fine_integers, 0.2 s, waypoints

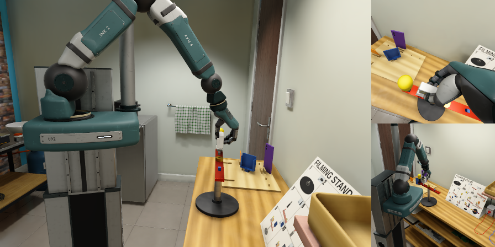R -21 536 256, -41 -13 -90, 49 80 -34, 16, tips 15 28 124, 24 57 126, 7 63 125. Base. Camera 806 168 511, -95 25 -21, 25 97 2
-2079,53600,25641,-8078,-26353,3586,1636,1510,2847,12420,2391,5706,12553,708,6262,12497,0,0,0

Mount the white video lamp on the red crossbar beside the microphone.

-2167,53568,25322,-8004,-26430,3710,165,1670,3753,12216,2232,4844,12247,683,5951,12378,-4,0,-1
